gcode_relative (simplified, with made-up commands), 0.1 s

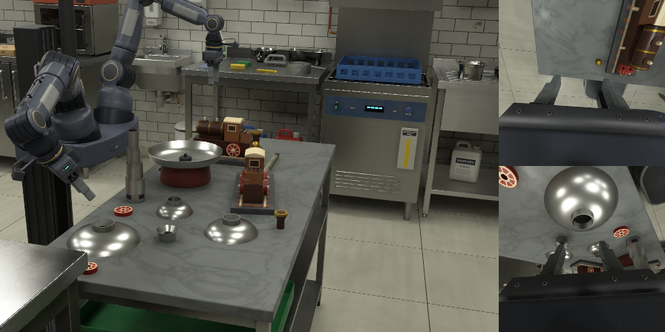R 370 -676 929, 36 43 -82, -76 65 1, 56. L 422 316 1052, 0 0 -100, 0 -100 0, 68. Base. Camera 1038 -1878 1441, -19 93 -31, 98 21 3

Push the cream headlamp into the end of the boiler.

T1 G91 G1 X-1.7 Y-21.1 Z-11.1 A1.1 B-1.6 C-7.3 S55.5
